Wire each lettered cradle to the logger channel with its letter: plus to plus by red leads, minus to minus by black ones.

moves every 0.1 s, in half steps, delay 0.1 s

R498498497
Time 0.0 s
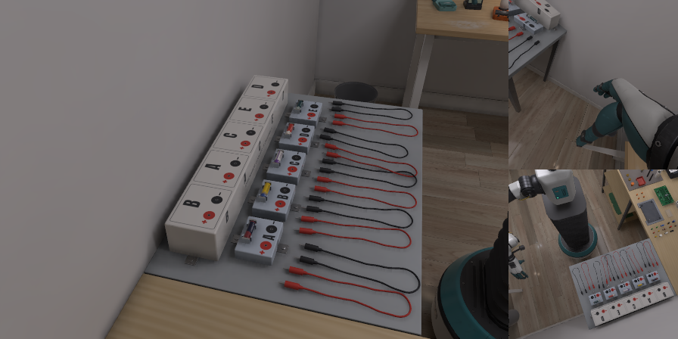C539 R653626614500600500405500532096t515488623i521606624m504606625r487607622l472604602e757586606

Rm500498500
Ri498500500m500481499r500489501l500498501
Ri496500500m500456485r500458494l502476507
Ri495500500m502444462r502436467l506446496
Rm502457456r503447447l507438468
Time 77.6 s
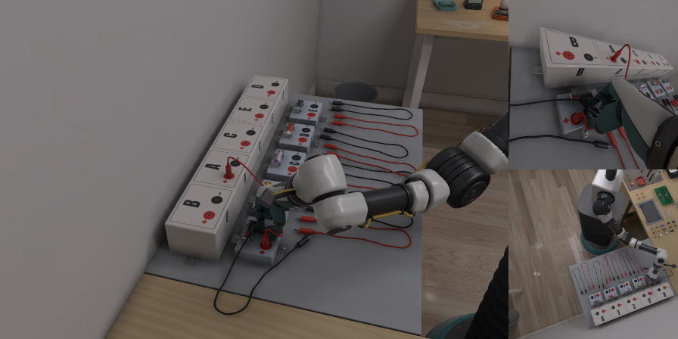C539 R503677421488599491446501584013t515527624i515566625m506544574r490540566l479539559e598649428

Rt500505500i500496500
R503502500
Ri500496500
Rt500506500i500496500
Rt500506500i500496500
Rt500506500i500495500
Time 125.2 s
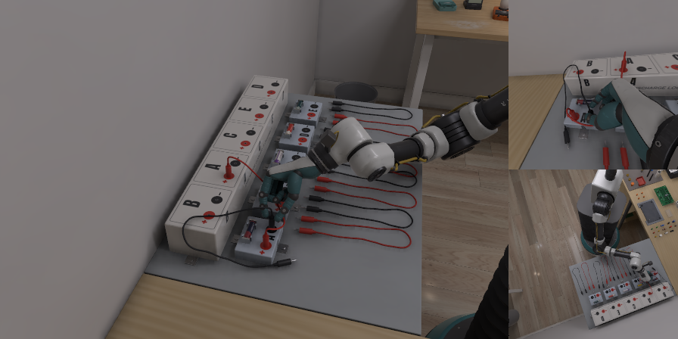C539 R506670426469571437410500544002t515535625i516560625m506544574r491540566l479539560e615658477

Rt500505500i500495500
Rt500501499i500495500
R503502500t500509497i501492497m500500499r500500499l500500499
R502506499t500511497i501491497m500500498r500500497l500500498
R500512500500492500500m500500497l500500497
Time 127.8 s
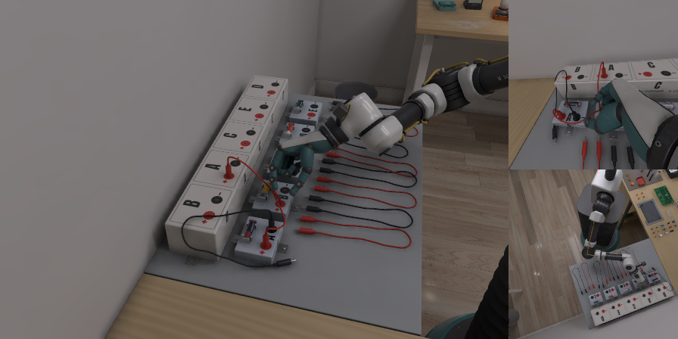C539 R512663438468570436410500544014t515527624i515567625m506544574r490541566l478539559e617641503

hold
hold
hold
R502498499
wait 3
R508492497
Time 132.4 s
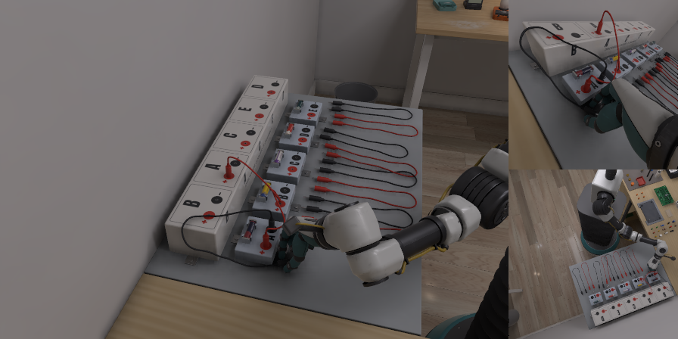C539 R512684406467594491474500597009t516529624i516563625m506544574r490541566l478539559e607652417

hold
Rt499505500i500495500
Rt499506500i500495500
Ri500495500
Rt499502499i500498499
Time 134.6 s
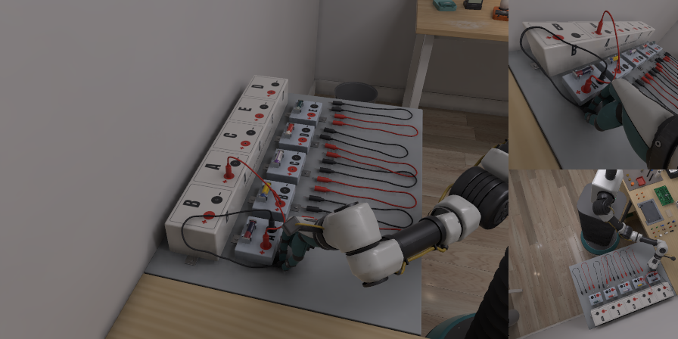C539 R512684406467594491475500597001t516534624i516556625m506546562r490542556l478541551e608653417

R524486485502486499500
R534482475500472500500t501515495i502488496l500501499
R540484466501456502500t501510497i501493498r499501500
R539486462501446502500t501508498i501494499l500501500
R532492459500442500500i501493498m500499501
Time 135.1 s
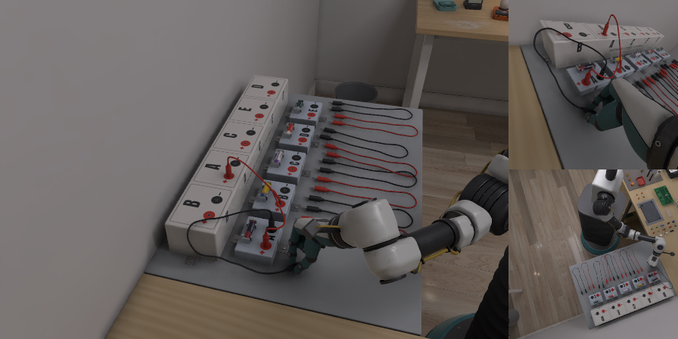C539 R520681399471594483448499585002t516534624i516557626m506546562r490543556l478542551e618660417

R526496461500440500500
R523498474500440500500
R523498488500440500500
R522500521500442500500
R522502548500446500500
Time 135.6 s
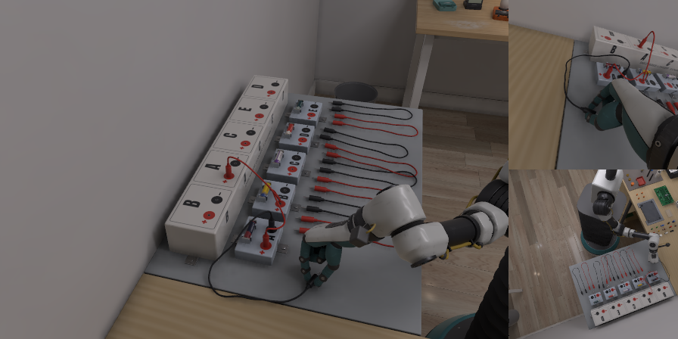C539 R526682394484594471412500547001t516534624i516557626m506545563r489543556l478542551e625666425

R520500562500458500500t501509497i501491496
R518500559498472501500t501508498i501493497
R513502549500484500500
R511502539499492498500
R509502530
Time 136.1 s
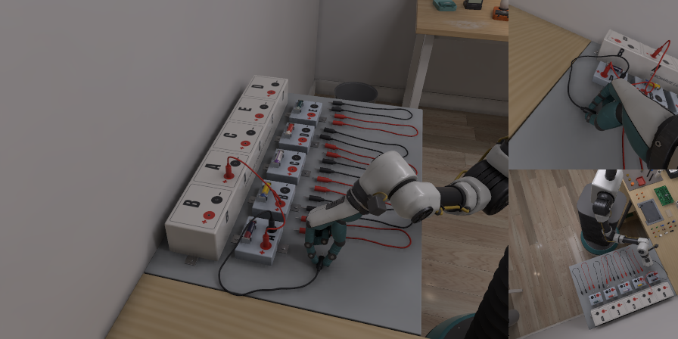C539 R530683407491594467403500525001t516535624i516557625m506545563r489543556l478542551e626670448

R508504524500498500500
R506504518
R504502509
R504502505
Ri501492498
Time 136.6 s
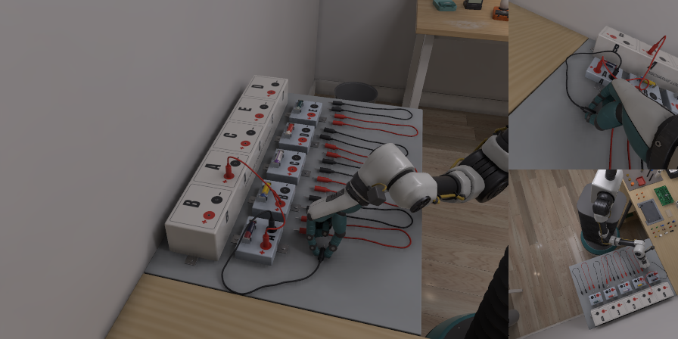C539 R531684412492594467403500524001t516535624i516557625m506545563r489543556l478542551e627670454

Rt501510497i502490497
Rt501512496i502488496
Rt501514495i502487495
Rt501515495i502485494
R502502496506500498500t500508498i501492498
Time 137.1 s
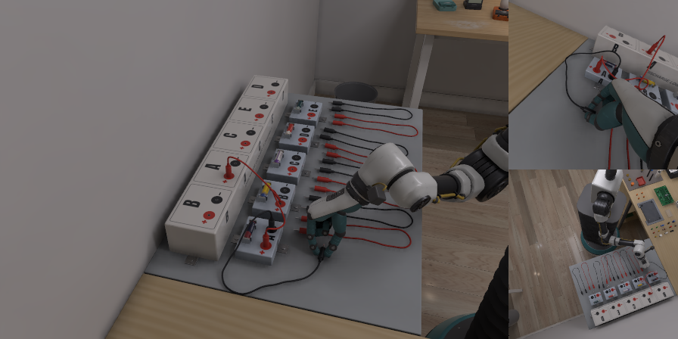C539 R531684412492594467403500524000t517535624i516556625m506545563r489543556l478542551e627670454

R502502496516502496500t500499500i501500500
R501502494529504492500t500497500i500502500
R499502491542504490500t500496500i500504500
R499500488549504487500t499495500i499507500m500500502r500499502l500499501
R501500487553506484500t498495500i499507500m500499505r500498505l501498505
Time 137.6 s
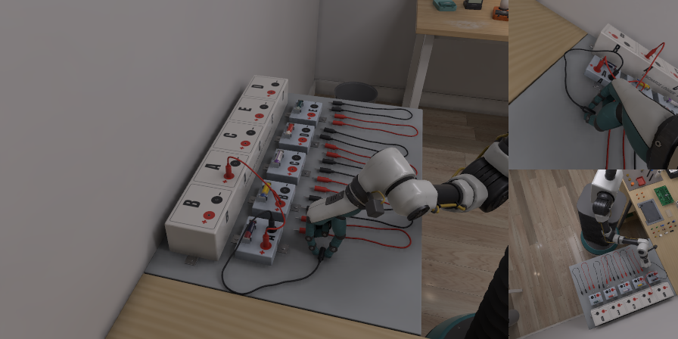C539 R531684412498600493404500527005t517532624i517559625m506545564r489543556l478542551e623668437

R501502487553506484500t497495500i498507500m500499504r500499504l500499503
R502502489553504484500t497496500i498507500m500499507r501497504l501498505
R500504490553504484500r501498504l501499504
R500506490552504483500t498498500m500500506r500499505l501499505
R500506490552506483500t501507499i501494499m500500502l501500502
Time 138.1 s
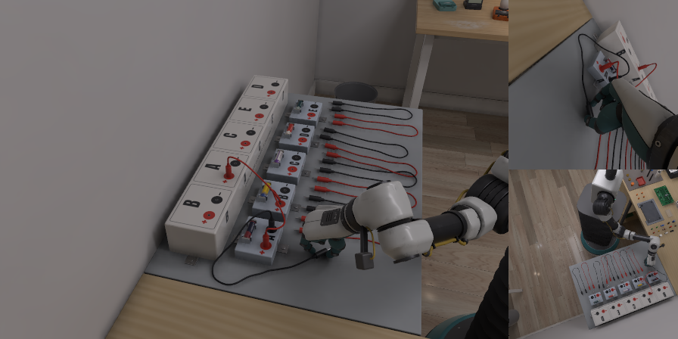C539 R530684411511594533405500531012t514528624i515567625m506543572r490540563l479539558e617660419

R501506492552504483500t502514497i502487497m500500498r500501499l500501498
R503506493546504485500t503518495i503483495r500500497l501500497
R503504493536502489500t502513496i502486496m500500497r500500497
R504502495524502492500m500500497r500500497l501500498
Rm500500497r500500497l500500498
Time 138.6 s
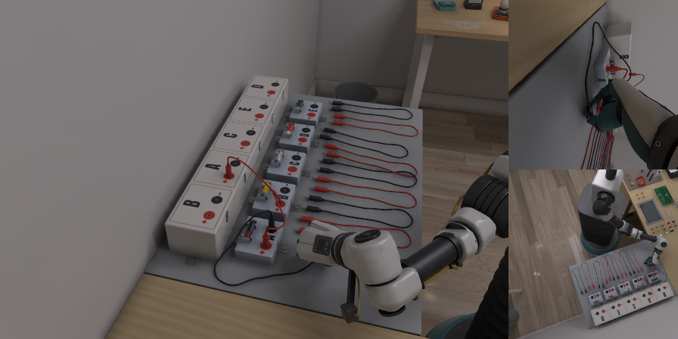C539 R530685411523572565406500534000t515536622i516560623m507543570r490540562l479539556e611652410

Rm500500497l500500498
Rt501508498i501492498m500500497r500501497l500500498
Rt501504499i501495499m500500497l500501498
Rt500501500i500498500m500500497r500501498l500501498
R499498498500504500500t500499501i500499500m500501499r499501499
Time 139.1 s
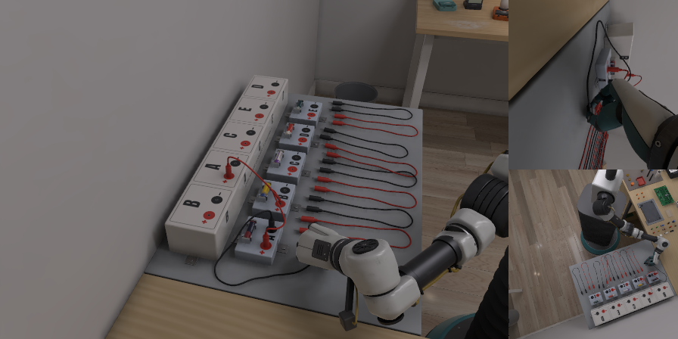C539 R530684411524571567406500534001t515536623i516560624m507543565r490541558l479540553e611651410

R494498502500508500500t500498501i500501500m500501501r499501500l500501500
R490498503500510500500m500501503r500501502l500500502
R488498504500512500500m500500504r500500503
R488496504500512500500r500499503l501499503
R491496504500510500500i500501501m500500503r500499503
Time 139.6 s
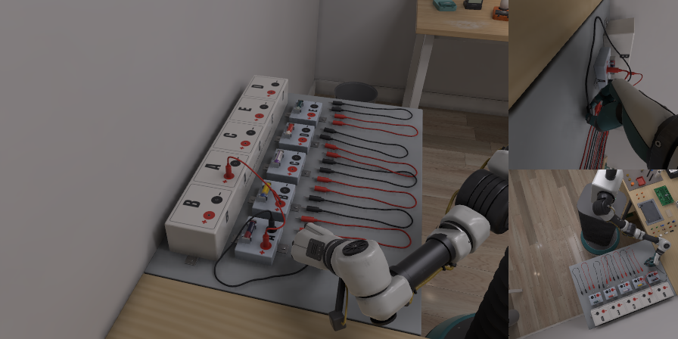C539 R528685411530571564410500543004t514533624i516561624m507544568r490541560l478540555e605645409

R497496502500506500500t501500500m500500503l501499502
R500496500r500500502
Rt501498500i500501500l500500501
Rt500498500m499500501l500500501
Rr500500501
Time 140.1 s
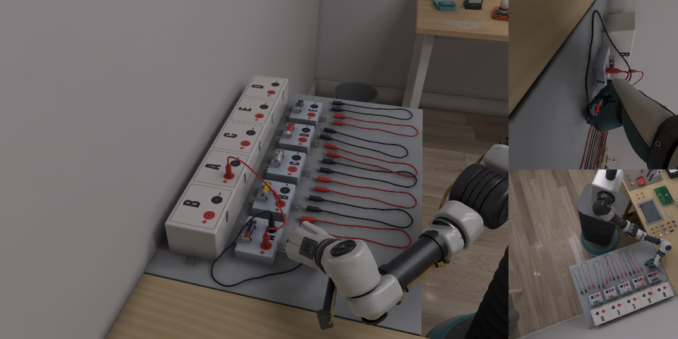C539 R527684412532570563411500545005t515532624i516561625m507544571r490541563l479540557e603644408

hold
Rm500500501
R503496500497508502500t500499500i499501500r500500501l500500501
R502496503492520506500t500498501i499502501m500500502
R502496506487530509500t500497501i499503501m500500502r500500502l500500502
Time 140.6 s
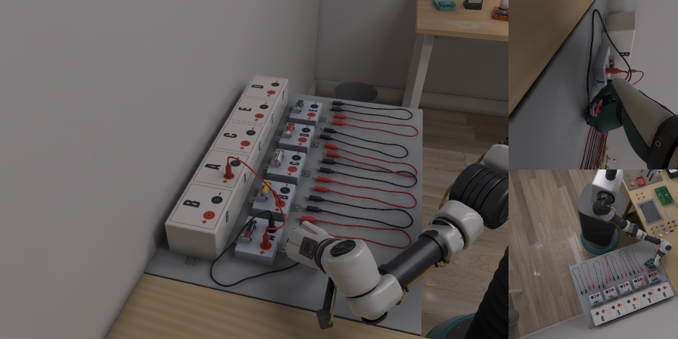C539 R527684412535573559414499551007t514531624i515562625m506544572r490541564l478539558e602642408

R503496508485532511500i500503501
R503496508485534511500t501497500i500503500
R505496506485534511500m500500501
R504498505489526508500
R504502502t502499500i500502500
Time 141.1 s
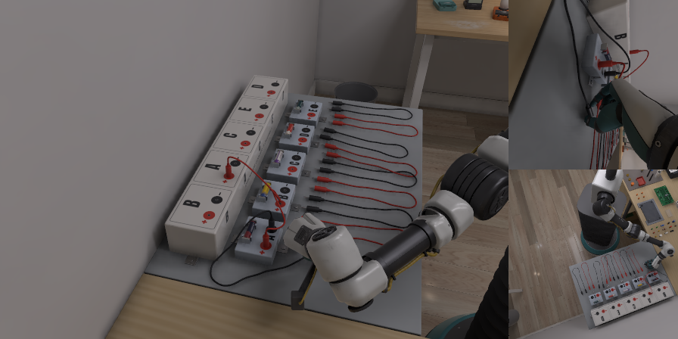C539 R527684412541582539431500573012t514528624i515565625m506544574r490541566l478539559e597637409

R504502502498504501500
hold
Rt502501500
Rt502508498i501494499m500500498r500500499l501500499
Rt502515496i502488497m500500497r500500497l501500497
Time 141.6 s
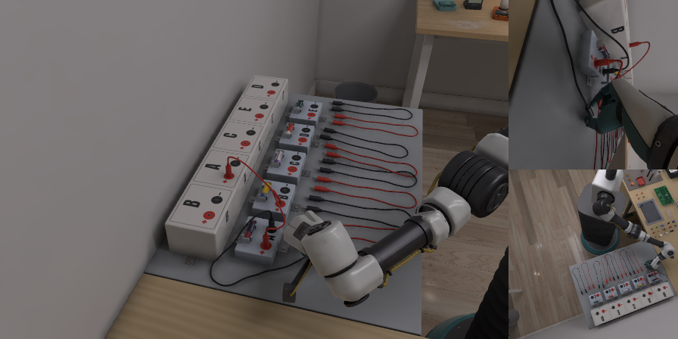C539 R527684413541583538433500574008t515531623i515564625m506544574r490541565l479539559e597637409

Rt502517495i502485495
R504502499m500500497r500500497
Ri502489496m500500497r500500497l500500498
R505502496i502490497m500500497l501500498
Rt501509497m500500497r500500497l501501498
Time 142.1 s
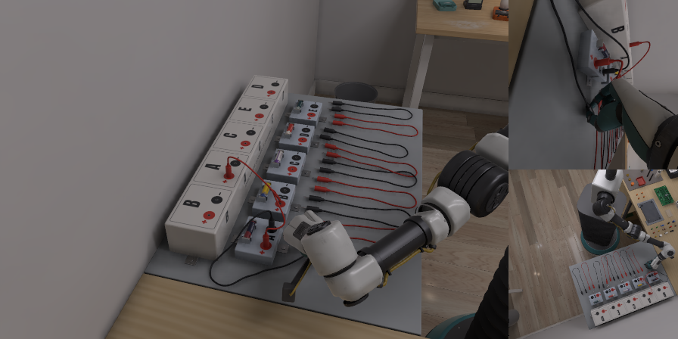C539 R527684413541583538433500574000t515537622i516560623m506544569r490541561l479540555e597637409

Ri502489497m500500497r500500497l500501498
hold
Rt502509497m500500497r500501497l500500498
hold
Rt502510497i502488496m500500497l500501498
hold
Rt501510497m500501498r499501499
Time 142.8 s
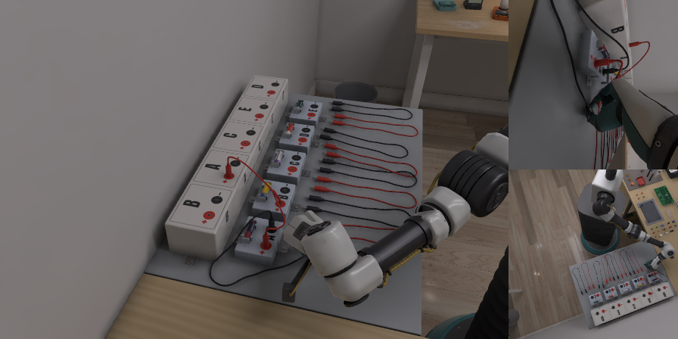C539 R527684413541583538433500574000t515537622i516560624m507544564r490541557l478541552e596637409

hold
hold
R504498499500486500500
R506492498500472500500t502508498i502489497r500501500
R510492497500464500500
R513494498500460500500i501491497
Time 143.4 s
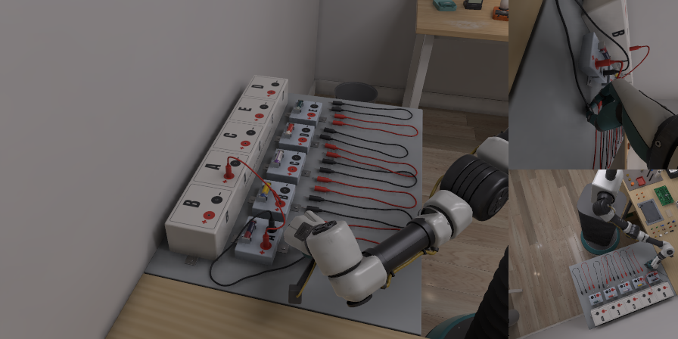C539 R527684413537583542425500566000t515537623i516559624m507545563r490543556l478541551e602644411

R516498498500462500500t500506499i500495499
R516500498502468499500t500502500i500499500
R510502497508480497500m500500502r500500501l500500501
R505504496514492492500i500497499
R501504494519500492500t501504498i501495498
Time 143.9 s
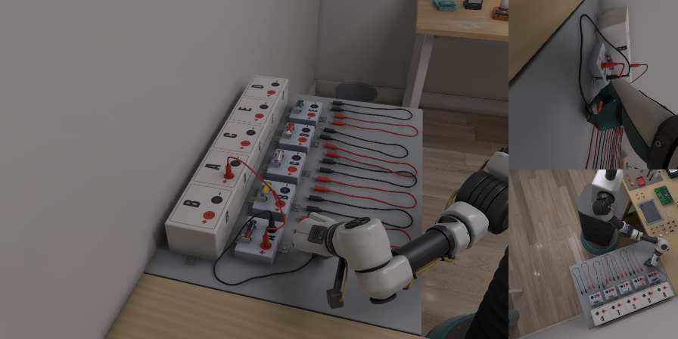C539 R529684413526581553410500544001t515536624i516560625m507545563r490543557l478541552e609651412

R500504497522500489500t501505498i501494498l501500500
R500504497522500489500t501507498i501493498m500500499r500500499l501500499
R502502496520500490500t501508498i501492498
R503502498509500496500t502509497i502491497l500500499
R503500500498500501500
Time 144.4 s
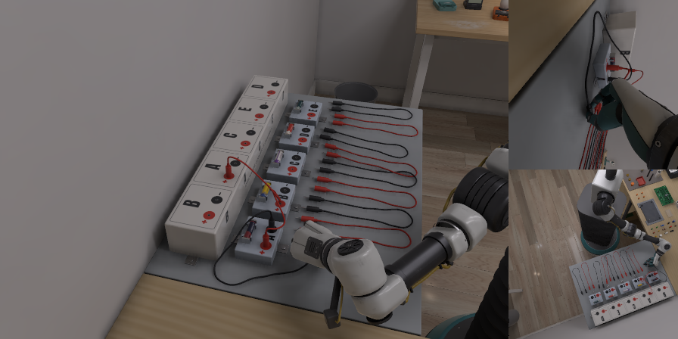C539 R529685412532568566410500543001t515537623i516560625m507545563r490543556l478541551e605645409

Rt502510497i502490497
hold
hold
R504492499t502513496i501487496
R503480500t503514495i502486495
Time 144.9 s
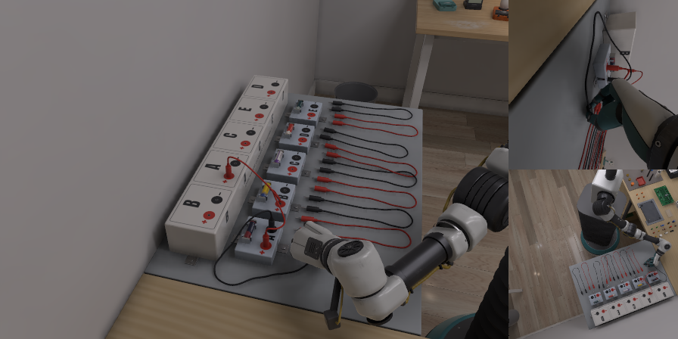C539 R529684412531569565410500543000t515537623i516559625m507545563r490543556l478542551e606646409

R500458507t502511496i502488496m500500499
R497436517498502501500t501506498i501493498r500501499
R490418534491502501500t501505499i501495499
R482408550481500504500m500500501
R472400560467498509500r500500501
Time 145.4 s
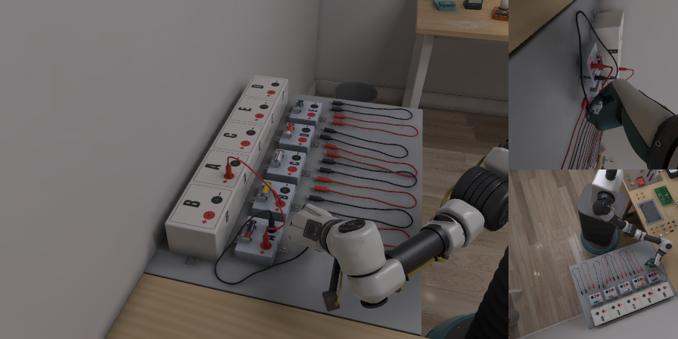C539 R526669419531574560410502544001t516536624i516560625m507545562r490543556l478542551e603647413

R466400562454498511500t501507498i501493498
R461412565445496512500t501509497i501491497
R457426570442494515500t501511496i501489496
R458450572442492515500t501509497i501491497m500500499r500500499
R460468568443490516500t500507498i501493498
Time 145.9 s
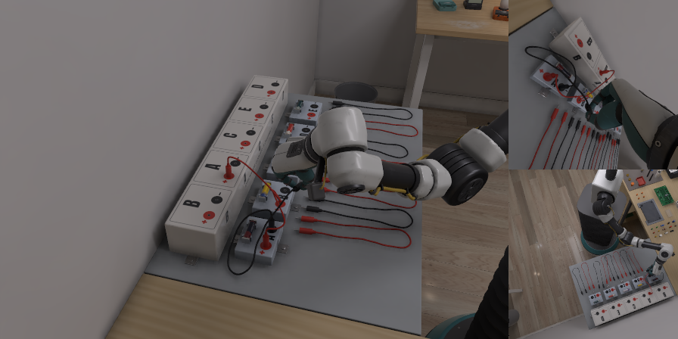C539 R515650435519596520408510537000t516537624i516559625m507545563r490543556l478542551e592645436

R463482561447488516500t501508497i502492497
R465490557448488517500t501510496i502490496
R465498557448488517500t501512496i502488496
R466502559450486519500t502514495i502487495
R466504559450486519500t502515495i502486495
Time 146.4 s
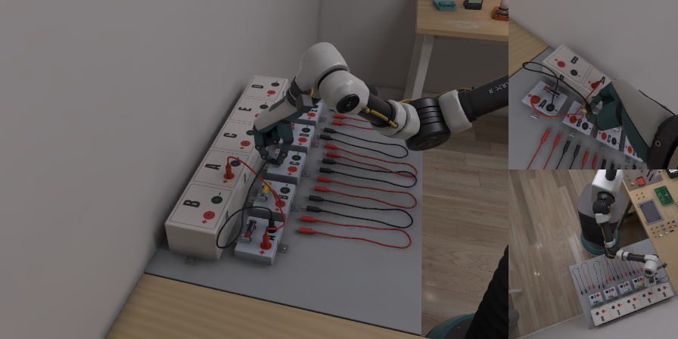C539 R505649448506598481403510523000t515537623i516559625m507545562r490543556l478542551e594638480

R466506556450484519500
R465510557451484521500
R460514558450484523500
R458518558456486524500
R456520552462490522500
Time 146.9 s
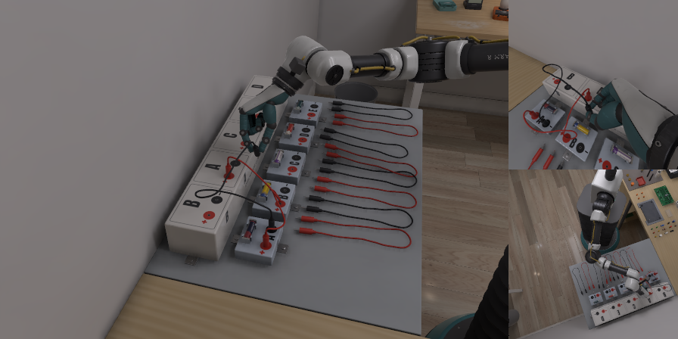C539 R496651460496582443400499505000t516538623i516559625m507545562r490543556l478542551e602620505

R459518532474494516500
R465516510485498511500
R476510498
R486506495498500501500t502512496i502488496
R496500495t501507498i501493498
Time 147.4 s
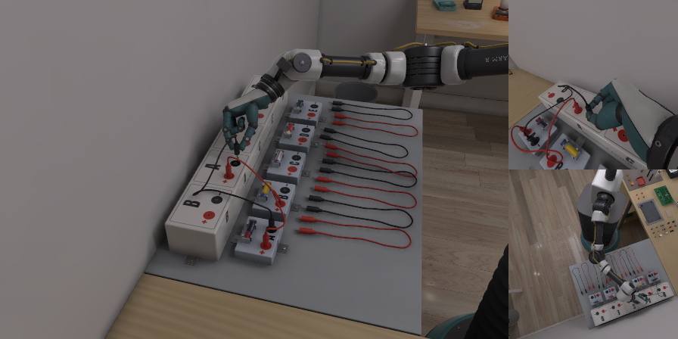C539 R486655466491571430401489502000t516538623i516559625m507545562r490543556l478542551e596625496

Rt501505499i501495499
Rt501505498m500500501
Ri500494498
Rt501507498i500493498r500500501
hold
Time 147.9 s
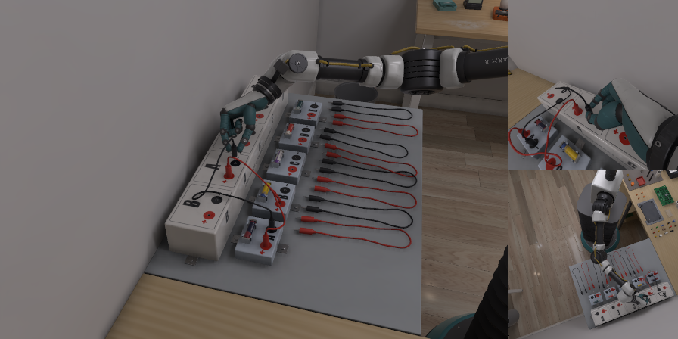C539 R486655465491570430401489502000t516537624i516559625m507545563r490543556l478542551e595626495

hold
R506494498
hold
hold
R504494499
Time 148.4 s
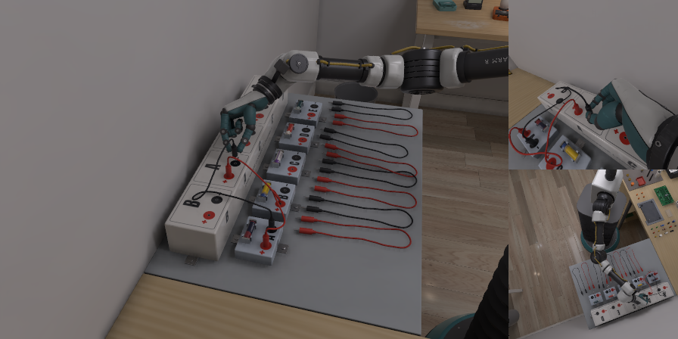C539 R486655465491571430401489502000t516537624i516560625m507545563r490543557l478542551e596626495

hold
hold
R503490500509500499500
R504484502520502498500
R506484501538502495500
R505490504554504493500
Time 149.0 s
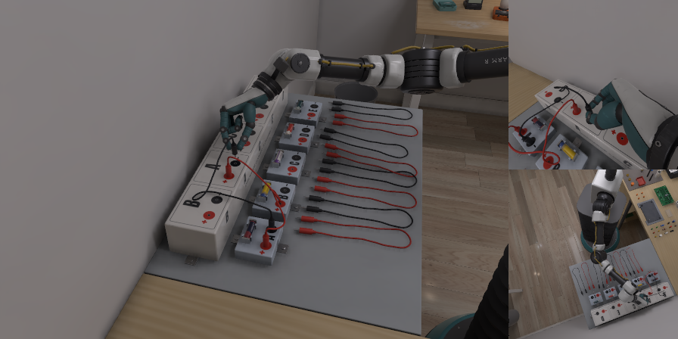C539 R486654466493583445400492501000t516537624i516560625m507545563r490543557l478542551e595626495

R502492503563506492500i501492498
R502496503566506492500t501509497i502490497r499500499
R502498503567504494500t501511496i502489496
R504500505567504494500t501513495i502487495
R504500505567504494500t501515495i502486495
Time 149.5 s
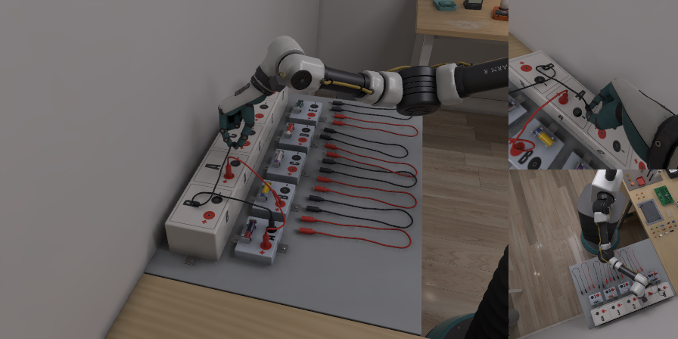C539 R486655470496600493400497503000t515537624i516559625m507545563r489543556l478541551e589632478

R502504503567502494500t502516494i503485494
R504510502567502494500m500500499
R504516502568502495500
R504524502564500496500
R502530503555498495500
